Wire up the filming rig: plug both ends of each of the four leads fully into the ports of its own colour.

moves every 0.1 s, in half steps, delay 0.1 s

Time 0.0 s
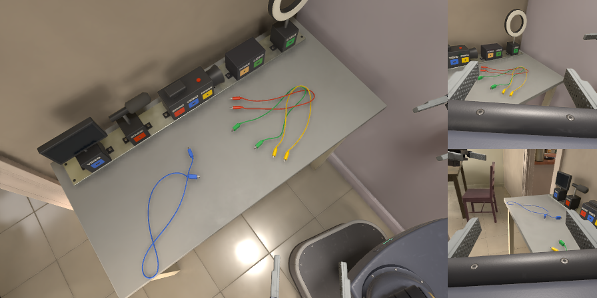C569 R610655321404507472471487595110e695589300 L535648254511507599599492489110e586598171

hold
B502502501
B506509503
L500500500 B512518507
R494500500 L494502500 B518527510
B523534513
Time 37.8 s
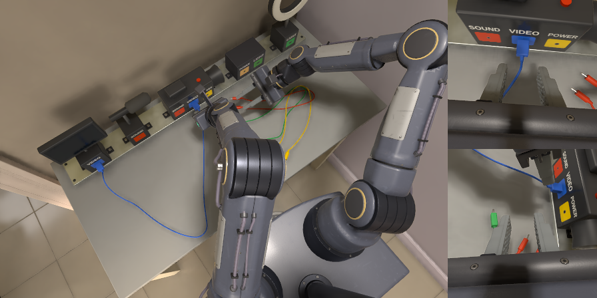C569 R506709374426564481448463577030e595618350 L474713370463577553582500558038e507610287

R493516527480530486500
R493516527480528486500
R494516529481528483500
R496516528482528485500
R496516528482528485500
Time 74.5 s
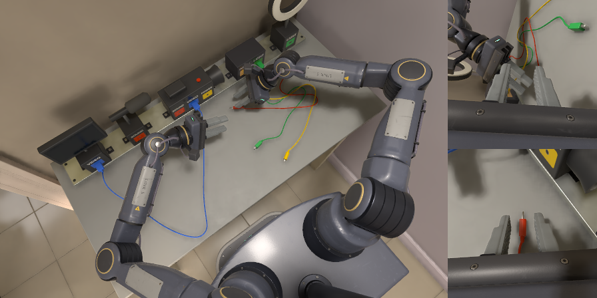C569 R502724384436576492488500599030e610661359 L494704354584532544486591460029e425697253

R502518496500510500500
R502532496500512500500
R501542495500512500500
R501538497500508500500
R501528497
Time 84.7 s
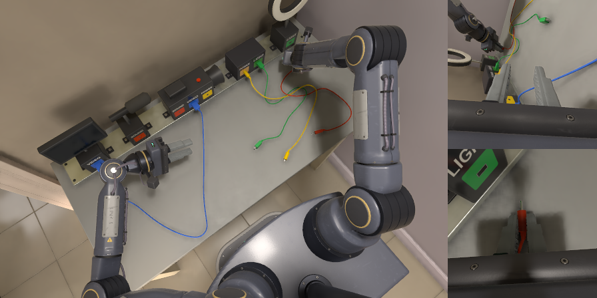C569 R561734433510583555598500482010e574624355 L467704334584532544486591460029e419697231

R488434484 L457498467
R475426466 L450498462
R455450443 L457498467
R438480423 L471500478
R430496416500498500500 L487500489
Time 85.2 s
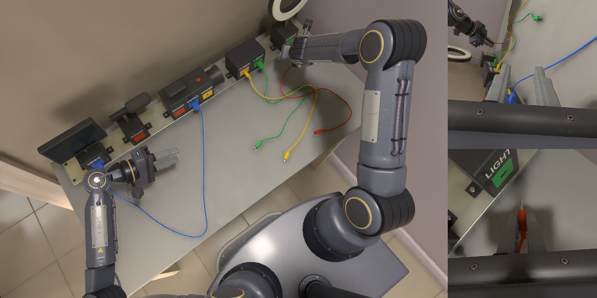C569 R553721424510583555598500482010e573612347 L456704327584532544486591460029e419696224

R424498414500496500500
R423500420500492500500
R415500422500488500500
R411500427500482500500
R407498432500478500500
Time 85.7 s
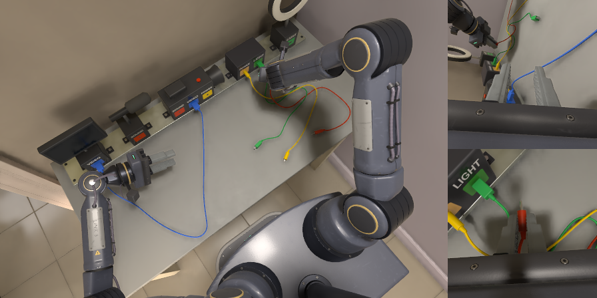C569 R532720403506583556599500489010e561607340 L455704326584532544486591460029e419696224

R406496439498474501500
R404496443498472501500
R398496441500468500500
R401496442500468500500
R401496442498470501500
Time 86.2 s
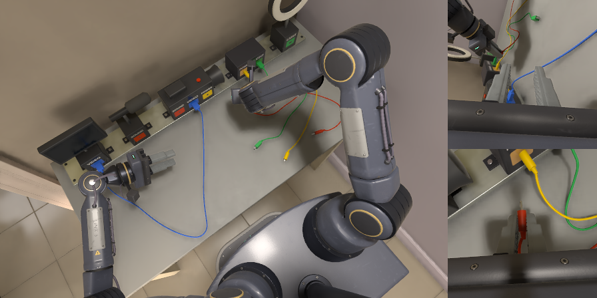C569 R506720387492583555599500515010e551607336 L455704326584532544486591460029e419696224

R399496443498468501500
R402494444500468500500
R401494442500470500500e456512484
R400496440498470501500e456514484
R403498445498470501500
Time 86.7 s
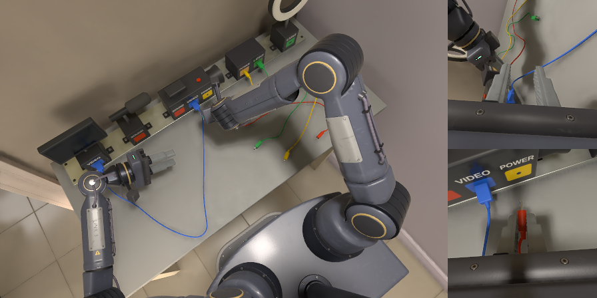C569 R478719371477583550591500542010e540609332 L455704326584532544486591460029e419696224

R412508464500474500500
R421518484500478500500
R452522505
R474520515499496503500
R493510511
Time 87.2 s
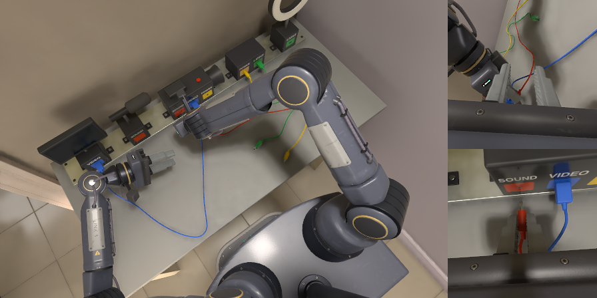C569 R459723366469584545582500558010e532618334 L455704326584532544486591460029e419696224

R500502504
hold
hold
hold
hold
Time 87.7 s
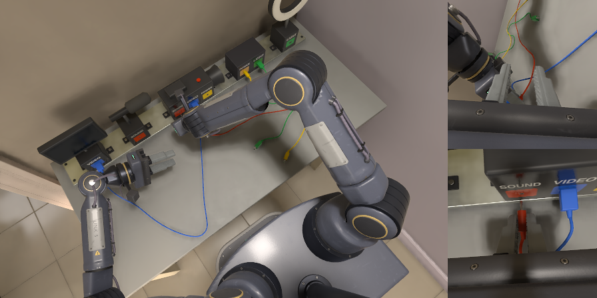C569 R458724367468584545581500558010e531618334 L455704326584532544486591460029e419696224

R505498501 L504498500
L505498501
hold
hold
hold
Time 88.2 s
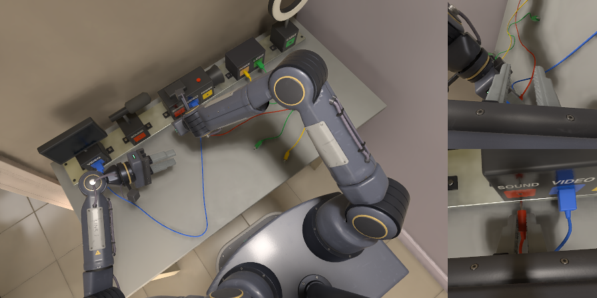C569 R458724367468584545582500558010e532618334 L455704326584532544486591460029e419696224

R499500503
R497498506499500498500
R496498509
R496498509
R498498508
R496498509
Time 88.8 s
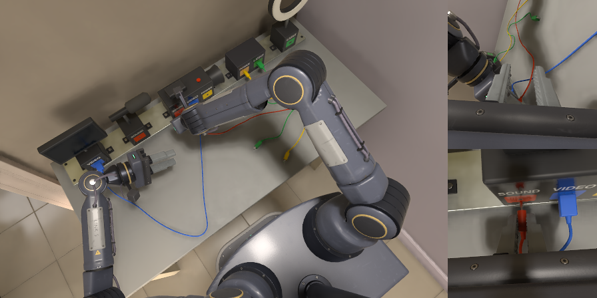C569 R457724369469584544581500558010e532620335 L455704326584532544486591460029e419696224

R496498509
R495498512
hold
hold
hold
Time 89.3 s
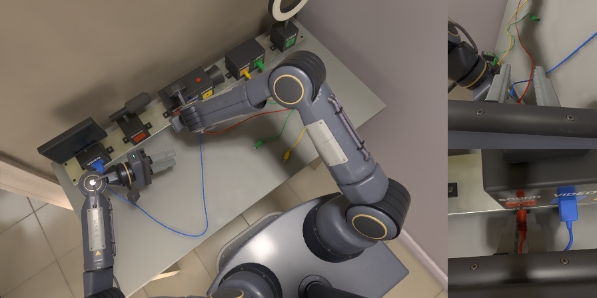C569 R456724370469585543581500558010e532621336 L455704326584532544486591460029e419696224

hold
R493500516
R487500521
R487500521
R486500524504500502500
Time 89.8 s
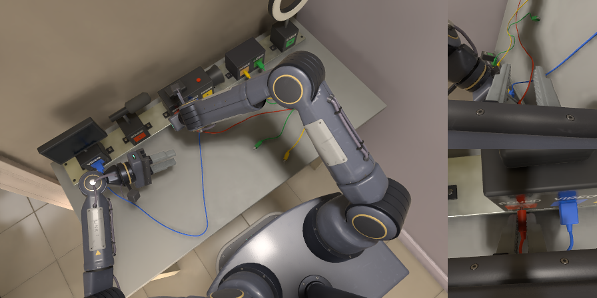C569 R455724371470585543582500558010e531623337 L456704326584532544486591460029e419696224

R486500527
R483498531
hold
hold
hold
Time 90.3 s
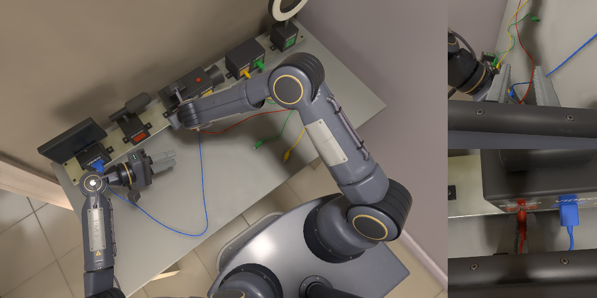C569 R455724371471586542582499558010e531624338 L456704326584532544486591460029e419696224

hold
hold
R482496529
R481496532
R480496533
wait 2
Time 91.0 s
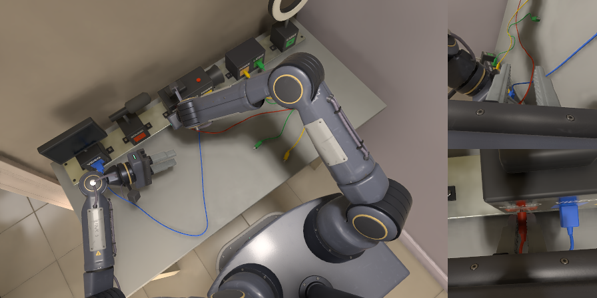C569 R455724371472586542582499558010e531624338 L456704326584532544486591460029e419696224

hold
R495496515
R503496501
R505496497
hold
hold
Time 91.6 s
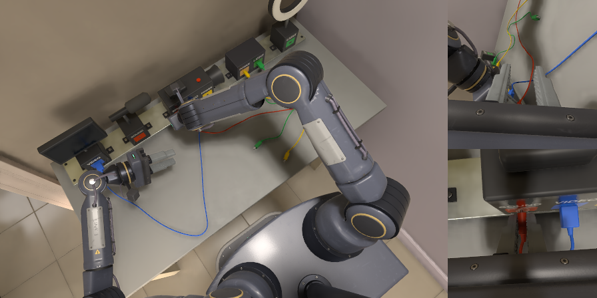C569 R455724371469584544582500558010e531622337 L455704327584532544486591460029e418696224

hold
R499496505
R495496512
R491496517
R491496519
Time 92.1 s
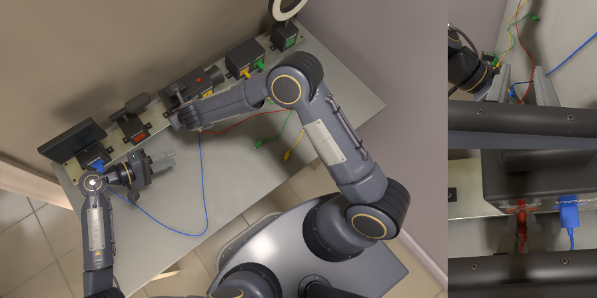C569 R455724371470585543581500558010e531623337 L455704326584532544486591460029e419696224

R488496523
R485496525
R482496529
R484496528
hold
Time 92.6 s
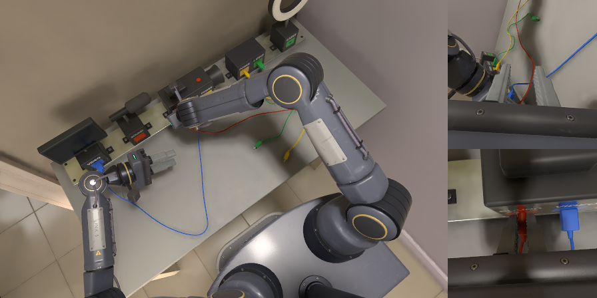C569 R454724372471586542582499558010e531625338 L456704326584532544486591460029e419696224

hold
hold
R494498513
R503498501
R504498500
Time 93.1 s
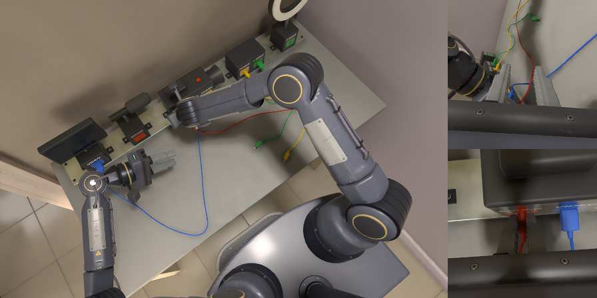C569 R454724372470585543582500558010e531623338 L455704326584532544486591460029e419696224

hold
hold
hold
R503498501501500502519
hold
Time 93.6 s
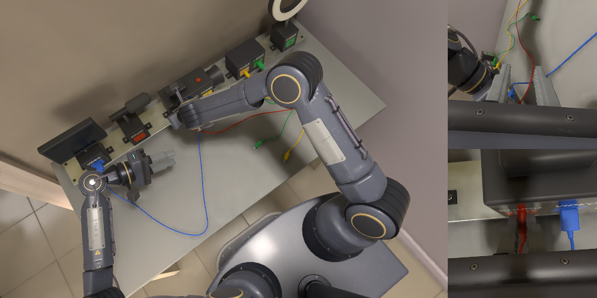C569 R454724372469584544581500558010e531623337 L455704326584532544486591460029e419696224

hold
R503498498503500501500
hold
R502496499
hold
hold
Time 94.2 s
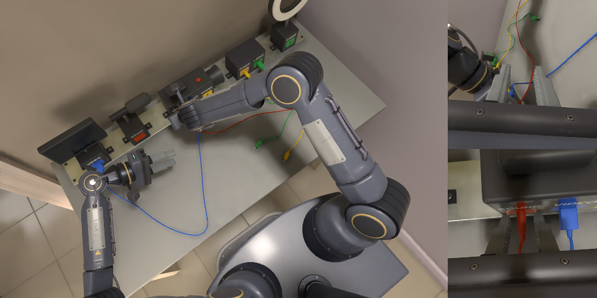C569 R455724372469584545581500558029e531622337 L455704326584532544486591460029e419696224

hold
R507482491 L511500503496496500500
R516462484500500500504 L522502506490490499500
R538448482498496504500 L535504508482486497500
R562446487496492505500 L542506512476480495500
R587456498493488509500 L550508517474478495500
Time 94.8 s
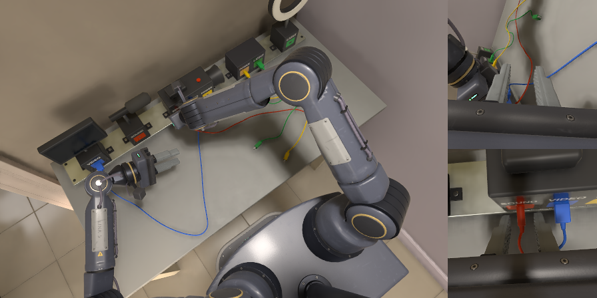C569 R460716370467584543580501559033e540613336 L460705328581535547491587451029e418694223

R599472507492484510500 L551508516473476493500
R609478512490482511500 L551508516471474494500
R608480513491482512500 L551508516471474494500
R604480511491482512500 L550508515474476495500
R599482511492484510500 L548508514474478495500
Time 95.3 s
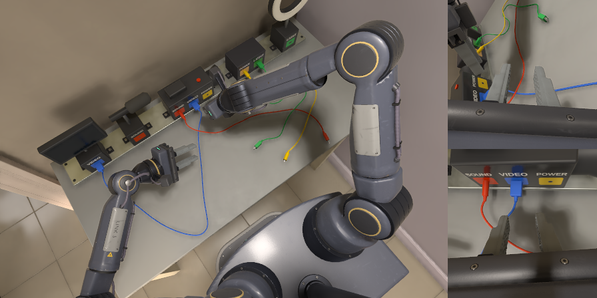C569 R489708372452582529569515571033e569603339 L475708333571545555511569429029e415685225

R589482510493486509500 L542508512476480495500
R581484508493486509500 L539506512478482494500
R578486507493486509500 L536506509479482496500e493440532
R579486509493486509500 L536506509479482496500e497428543
R580482511493486509500 L538506510479482496500
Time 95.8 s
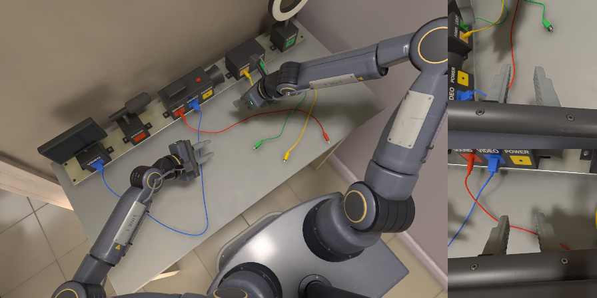C569 R509704374443580519559524577033e606612342 L484710336564553556526554420029e413669234

R587482509493484509500 L541508511476480495500
R597478511493484511500e622572468 L544508511474478495500
R604478511491482512500 L548508511473476493500
R607476512491482512500 L551508512473476493500
R605476513493482511500 L551510512471474494500
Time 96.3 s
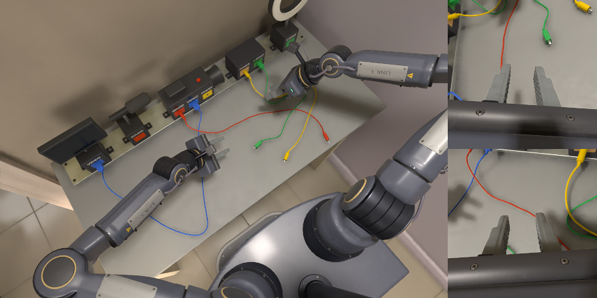C569 R537698378433574502543536583033e637632333 L497712340555563554546531417029e420644252

R597480511493484509500e559564463 L548510511471474494500
R581484508493486509500e544558472 L548508511471474494500
R558488503494490506500e528550484 L548508511471476494500
R533492501497494502500e515536494 L553516511474476495500
Re506518499 L558530512478480494500
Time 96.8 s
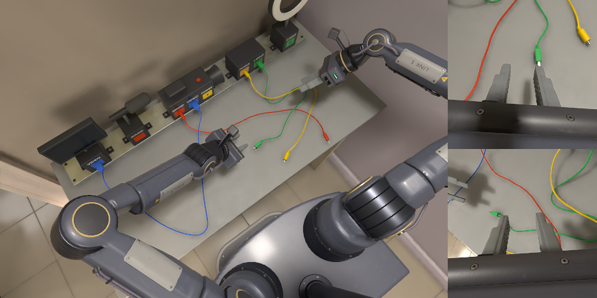C569 R555694380428569492531542585033e648645326 L509715343548573548564508424029e441623272

R502500499 L554534513485486497500
R499500498500500500500 L540532509
L524520505
L509510499500500500500
hold
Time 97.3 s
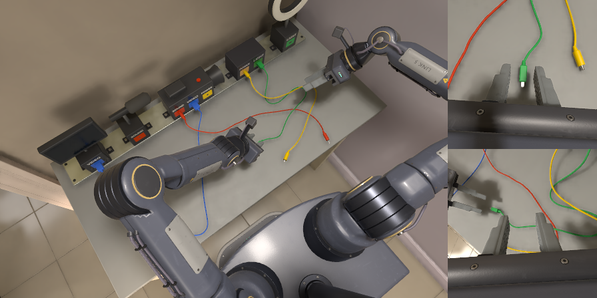C569 R556694380428569491531542585033e648646326 L520723346545577545570500429029e456619283

R498498497
L501498497
hold
hold
R498496497 L498498497
R495496496 L497498495
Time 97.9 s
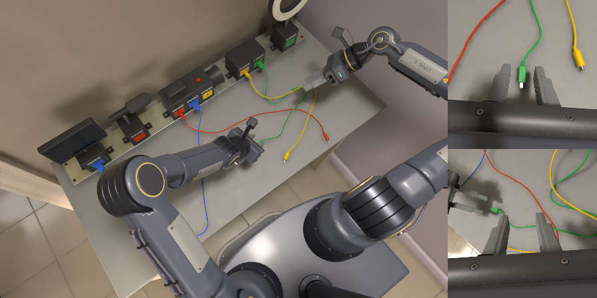C569 R556694380429569491531542585033e648646326 L520723346545577545570500429029e456619282

hold
L501500497
L501500497
L501500497
R501498497 L500510496
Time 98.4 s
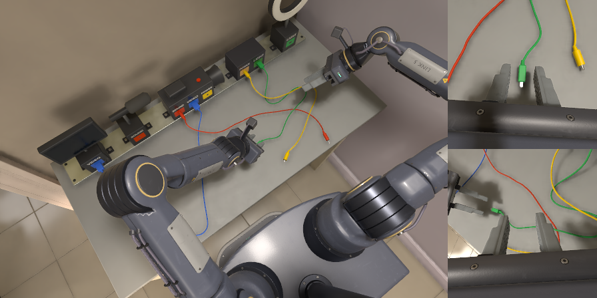C569 R555694380429569491531542585033e648646326 L520723346545577545570500429029e456619282

L501524497
L501536497500498500500
L501538497
L501534495
L500526496
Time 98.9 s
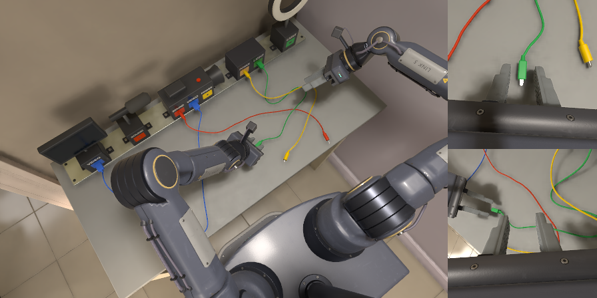C569 R555694380429569491531542585033e648646326 L520732345545577545571500429029e464621288

L499514498
L499504498
hold
L501498497502500499471
hold
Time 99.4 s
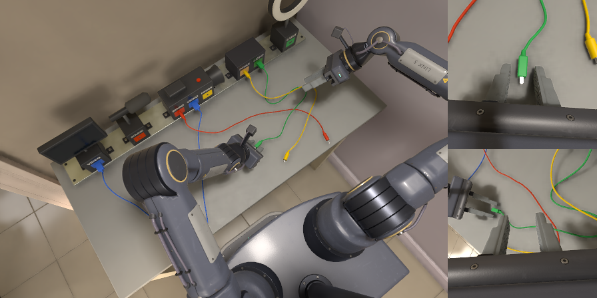C569 R555694380429569491531542585033e648646326 L520734345545577546571500429029e465622289

hold
hold
hold
hold
hold
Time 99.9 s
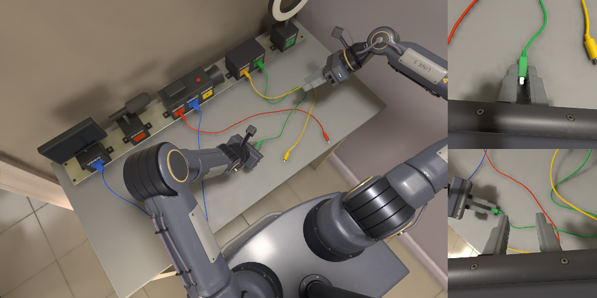C569 R555694380429569491531542585033e648646326 L520734345545576546571500429010e465622289

hold
L499480498
L500458500
L503438505507506500500
L507432512515514503500
L510452522522520506500
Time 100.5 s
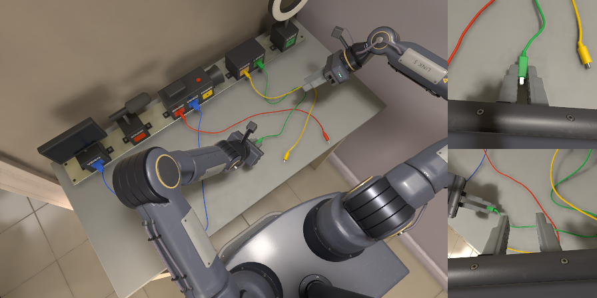C569 R555694380429569491531542585033e648646326 L520724347546575547569503427010e459618283

L512476528526522505500e495508503
L513488530529524506500e502514511
L510488529529526506500e500516512
L512488528529526506500e497518511
L512488528529524506500e495522512
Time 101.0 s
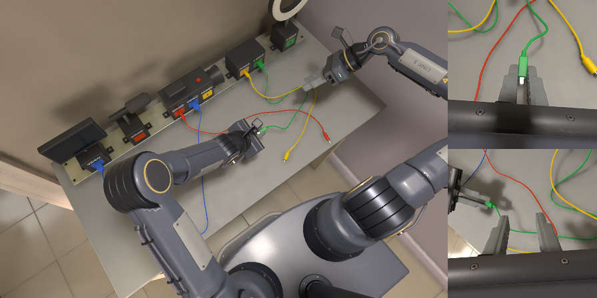C569 R555694380429569491531542585033e648646326 L524718355554564554549528417010e458621285

L513490527529524506500e494524513
L512488528529524506500
L512488528531524505500
L512488525529524506500
L512490525529524506500
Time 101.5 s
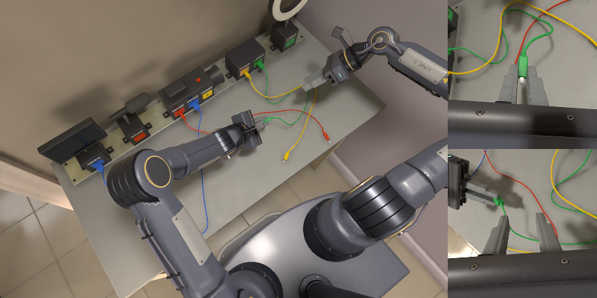C569 R555694380429569491531542585033e648646326 L527716363563554557530551419010e458626288

L512488525529524506500
L512488525529524506500
L512488525529526506500
L512490525529524506500
R498500497 L511488526529524506500
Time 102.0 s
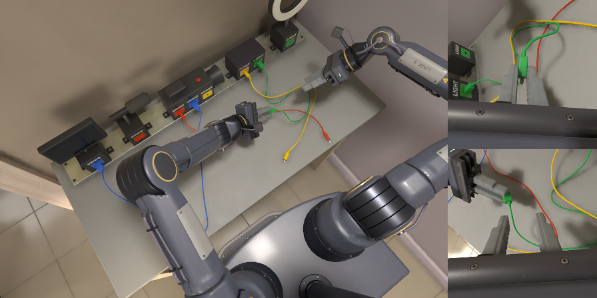C569 R555694380429569491531542585033e648646326 L531713371573542553506574433010e460632292

R486512496 L511488523529524506500
R472526496 L511488523529524506500
R457540493 L511490523526524505500
R451546492 L509492520522520506500
R458540492 L508492514519516505500
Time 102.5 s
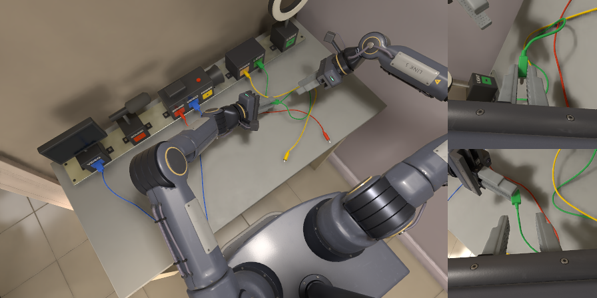C569 R547702379429569491531543585033e645649331 L534711378582534546489588454010e464638297

R471528494 L504494507513510502500
R486512496 L501496502
hold
hold
R493504495
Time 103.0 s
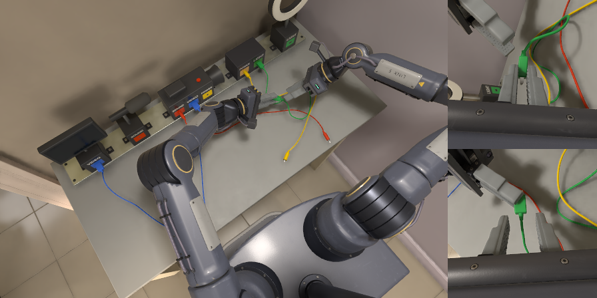C569 R543706379429569491531543585033e644651333 L534710379584532544486590459010e465639298

R483512494502498499500 L499498498501500502500
R476520491
R476520491500498500500
R479516492
R485512495
